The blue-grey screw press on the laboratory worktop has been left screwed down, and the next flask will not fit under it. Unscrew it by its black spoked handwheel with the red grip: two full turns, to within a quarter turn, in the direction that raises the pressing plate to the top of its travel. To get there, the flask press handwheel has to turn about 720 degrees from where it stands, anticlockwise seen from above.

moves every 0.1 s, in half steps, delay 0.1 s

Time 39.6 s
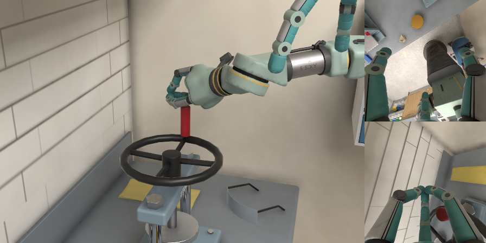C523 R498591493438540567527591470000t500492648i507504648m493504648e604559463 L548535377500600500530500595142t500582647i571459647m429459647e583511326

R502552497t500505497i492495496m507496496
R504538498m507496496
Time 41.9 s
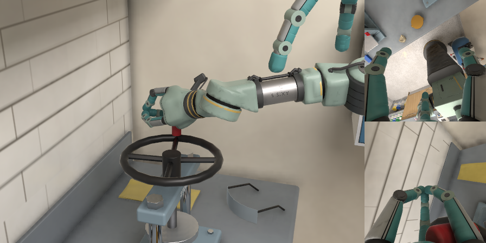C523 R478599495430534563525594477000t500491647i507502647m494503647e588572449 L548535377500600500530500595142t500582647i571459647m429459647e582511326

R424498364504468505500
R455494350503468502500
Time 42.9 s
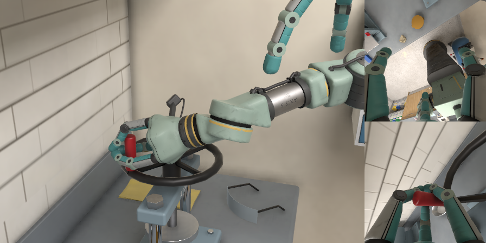C523 R476600441414543528541590488000t500491647i508498646m498501645e594560453 L547535376500600500530500595142t500582647i571459647m429459647e583511326

R643504499489516482500t500533475i460483460e553450540
R632506532490522485500
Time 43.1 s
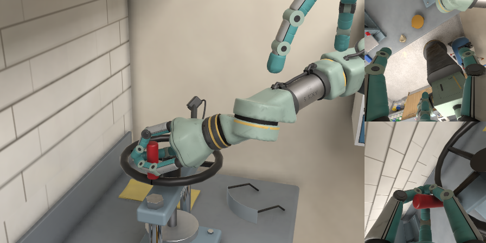C523 R489600438418548530545588484000t500493646i508498646m499502644e599555457 L548534376500600500530500595142t500582647i571459647m429459647e583511326

R615506557494528487500i459482460
R588504588496532491500t500532476
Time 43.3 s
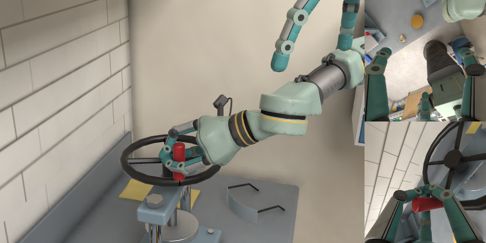C523 R501600441422552534548585479000t500493646i508498646m498502644e604552461 L548535377500600500530500595142t500582647i571459647m429459647e583511326

R562500612497534494500
R537500628499534497500
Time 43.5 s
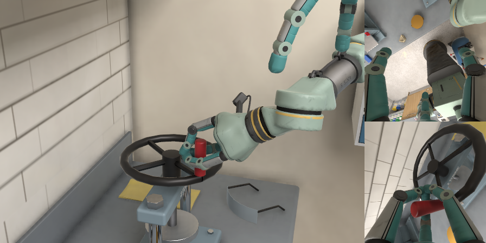C523 R508601449427555541548584473000t500493646i508498647m499502644e609551464 L548535376500600500530500595142t500582647i571459647m429459647e582511326

R522498635502534501500e520508518 L507500500
R506498637504534505500m533479464
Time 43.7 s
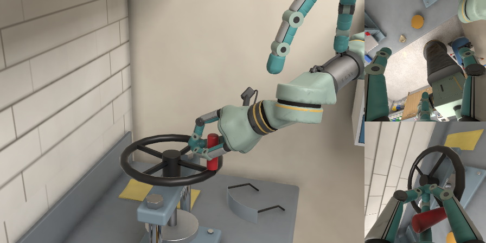C523 R510601460432555548545583468000t500493646i508498647m499503644e611552466 L547535376500600500530500595142t500582647i571459647m429459647e582511326

R493496637505532507500 L505500499
R472496629508526509500
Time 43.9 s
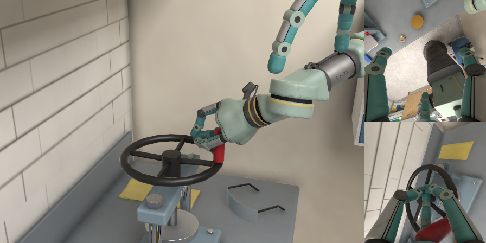C523 R510601472436554555540584465000t500494646i508498647m500504644e611553467 L548535377500600500530500595142t500582647i571459647m429459647e583511326

R451496622512520511500t500527481i463485467m527480472
R421502602515512513500t500521486i469489476m520483480
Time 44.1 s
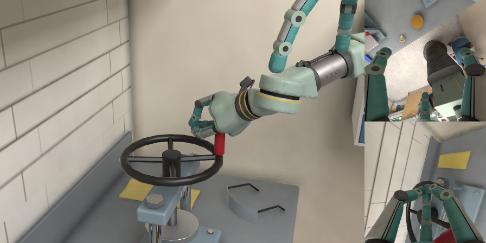C523 R509600483439551561535586463000t500494646i508498647m501504644e610556467 L548535376500600500530500595142t500582647i571459647m429459647e583511326

R388504579517506514500t500515490i476494484m513487487
R363508537518498513500t500509494i484498491m506492494
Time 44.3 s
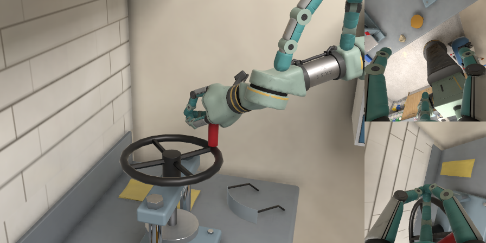C523 R503598494438546564530589466000t500493646i509498647m500504644e605561464 L550534377499600500530500595142t500582647i571459647m429459647e582512327

R353506499518492513500t500502498i493503497m498496499
R369500464516484512500t500502498m498496499
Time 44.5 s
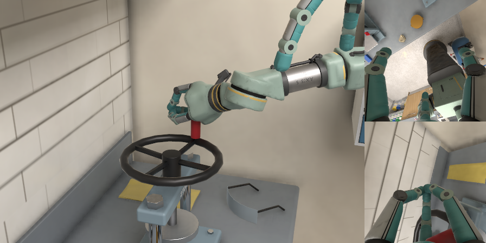C523 R490599497436541565528591470000t500492646i509499647m499504644e595567457 L548535377500600500530500595142t500582647i571459647m429459647e582512326

R393496441514480512500i493503497m499496499 L510496494
R417492411508474509500t500503498i492502498
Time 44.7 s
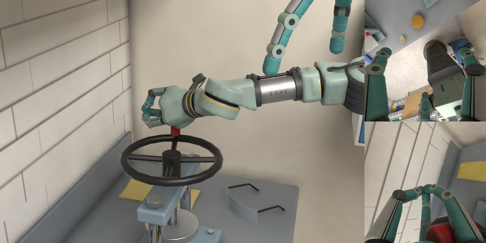C523 R477600495431536563527593476000t500491646i509500647m496504645e588572449 L546535376501600500530500595142t500582647i571459647m429459647e582511326

R434492382507470508500
R454492363504468505500
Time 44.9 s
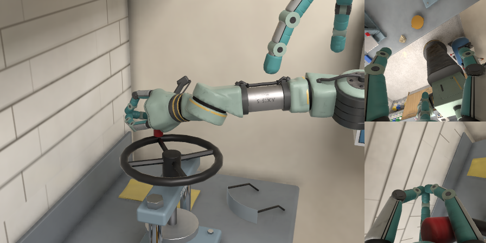C523 R470600489425533557526594480000t500491646i509501647m496504645e585575445 L548535378500600499530500595142t500582647i571459647m429459647e583511326

R473496351502468501500e499486490
R496496350498468496500e508470509
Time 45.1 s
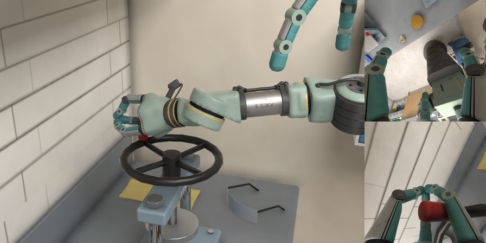C523 R466599477419531549527595484000t500491646i510501647m496503645e585574444 L548535377500600500530500595142t500582647i571459647m429459647e583511325

R518498351495470493500e517464519
R546496363495474488500e523462527
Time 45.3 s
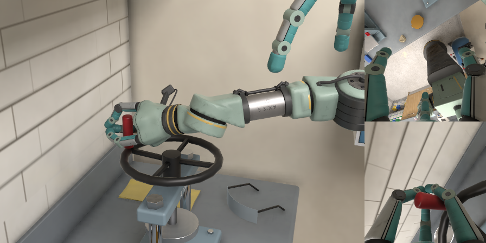C523 R465600464415533541530594486000t500491646i510502648m496503645e586570446 L547535377500600500530500595142t500582647i571459647m429459647e582511325

R568498373495478485500t500508496i485497493m506494496e530456529
R598498395492486482500t500521488i469489479m521487484e537446533 L510498494
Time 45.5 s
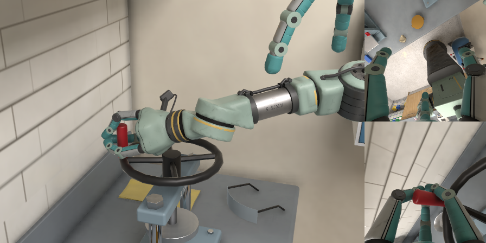C523 R467600452413537533534593488002t500490646i512501648m497503644e589566449 L547535377500600500530500595142t500582647i571459647m429459647e583511325

R621500417490496481500t500532478i456483461m531481468 L512498495
R638502452490506481500t500534476i458483460m532480466
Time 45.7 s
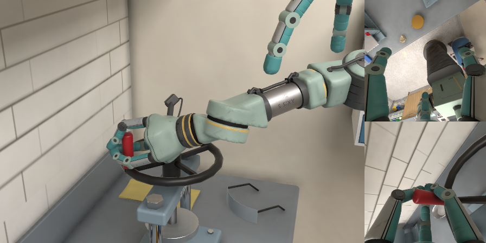C523 R474600442414542528540591488000t500491646i509499647m499501643e593560452 L547535376500600500530500595142t500582647i571459647m429459647e583511326

R644504486489514482500t500533476
R637506523490522485500i459483460e557458542
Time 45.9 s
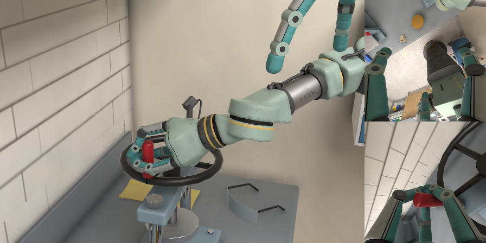C523 R487600438417547529545588485000t500493646i508499647m500503643e598555456 L548534376500600500530500595142t500582647i571459647m429459647e583511326

R623506547492526486500t500531477
R596504578494530490500
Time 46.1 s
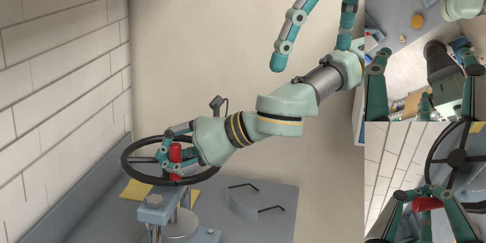C523 R499600440421552533547586480000t500494645i508499647m500503643e603551459 L548535377500600500530500595142t500582647i571459647m429459647e583511326

R572500604497534494500i458482460m531479467 L501502494
R545500623499534497500t500531477i458482459 L505500496
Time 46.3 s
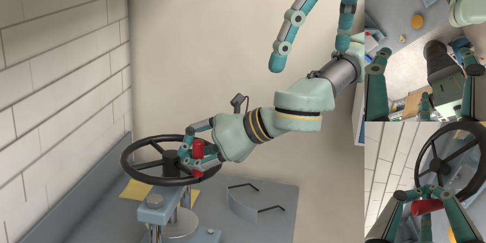C523 R507601447426554539548584474000t500494645i508499647m500503643e608550463 L548535376500600500530500595142t500582647i571459647m429459647e583511326

R525498632501534498500m531478467e522510522
R509498637503534502500e511514513
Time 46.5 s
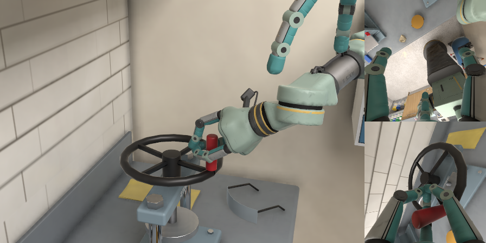C523 R510601458431555547545584469000t500494645i508499647m501504643e611551465 L547535376500600500530500595142t500582647i571459647m429459647e583511326

R499496638506532506500e499520509 L505500499
R479496633508528509500e485534503
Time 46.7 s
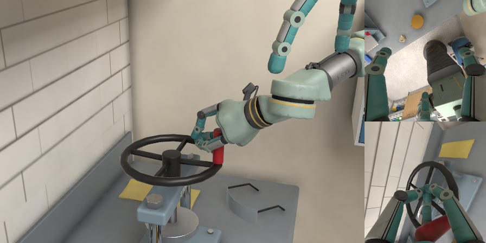C523 R510601470436554554541584465000t500495645i509498647m502504643e611552466 L548535376500600500530500595142t500582647i571459647m429459647e583511326

R460496625510522510500t500529477i458483459m528478467e469540494
R439500606512516511500t500525481i463485466m524480473e452548479
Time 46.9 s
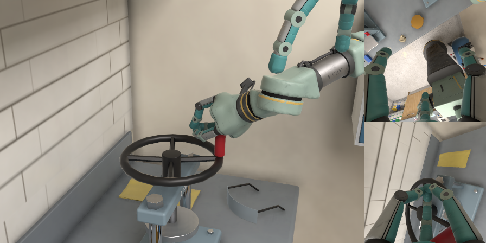C523 R508599484439550562534587464000t500495645i509498647m503504643e610554467 L549535376500600500530500595142t500582647i571459647m429459647e582511326

R423504582514510512500t500520486i469489475m517483481e437550466
R415508548513506510500t500514491i476493484m510487489
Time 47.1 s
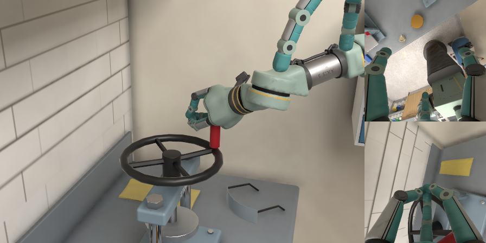C523 R505599492439547564531588465000t500494645i509498647m503504643e607558465 L550534377500600500530500595142t500582647i571459647m429459647e582511326

R421510521512502507500t500507495i484498491m503492495
R447506504t500501498i493503497m495496500
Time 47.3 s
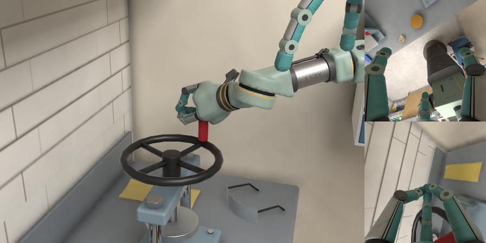C523 R498600496438544565529590467000t500493646i509499647m501504643e601562462 L549535377500600500530500595142t500582647i571459647m429459647e582512326

R479498500m495496500
R504494500t500502499m496496501
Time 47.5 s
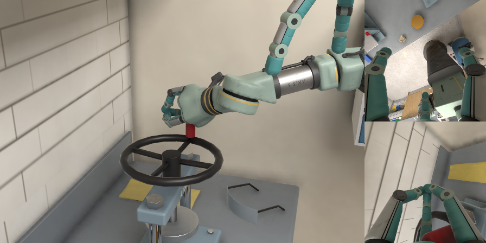C523 R492600496438542566528591469000t500492646i509500647m498504643e599563460 L546535376501600500530500595142t500582647i571459647m429459647e582511326

R511494502503502502500
R508496502t500497500i498504500m492501502 L510498499
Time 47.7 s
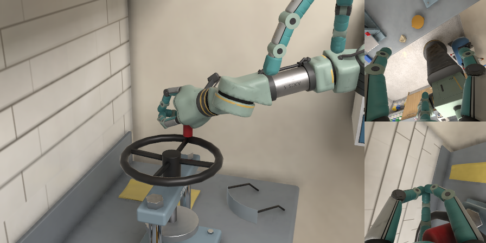C523 R492600496438541567528591469000t500491646i509501647m497504644e599563460 L547535376500600500530500595142t500582647i571459647m429459647e583511326

Rt500501500i498503500m495500502
Rt500501500
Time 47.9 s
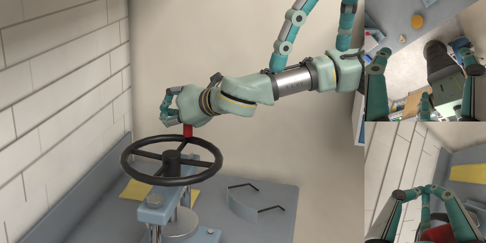C523 R493600497438541567527591470002t500490646i508503647m493504645e599563460 L548535377500600500530500595142t500582647i571459647m429459647e583511326

R500496493t500501500i499500500m499500501
Rt500502500i498499500m501500500 L502502492
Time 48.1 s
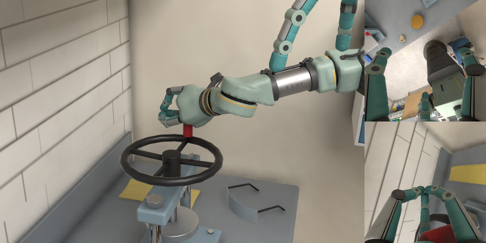C523 R493600497438541567527591470002t500491646i507504647m491504646e599563460 L548535377500600500530500595142t500582647i571459647m429459647e583511326

hold
R502496497t500503500i500500499m498502500
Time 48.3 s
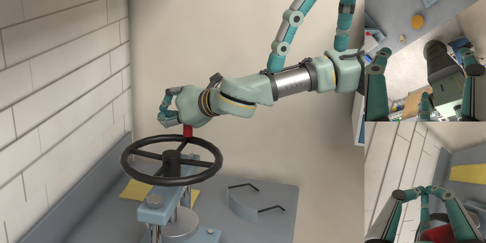C523 R493600497438540567527591470001t500492646i507504648m491504646e599563460 L547535376500600500530500595142t500582647i571459647m429459647e582511325

Rt500500499i499499499m499501500
Rt500504497i492495495m506497496
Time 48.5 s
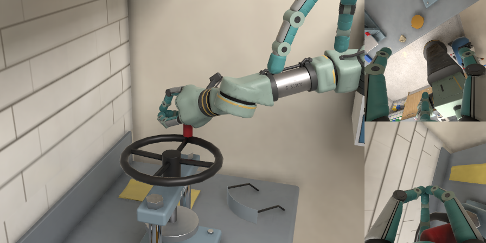C523 R493600497438540567527591470002t500493646i507505647m491505646e599563460 L548535377500600500530500595142t500582647i571459647m429459647e582511325

Rt500512492i481488486m518490488 L503500495
Rt500518488i475484479m524486482
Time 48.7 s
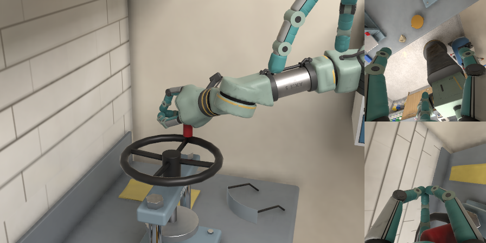C523 R493600497438540567527591470000t500493645i505504647m492504645e599563460 L548535377500600500530500595142t500582647i571459647m429459647e582511325

Rt500511493i483489487m515492490
R507488492t500504498i491495495m506497497
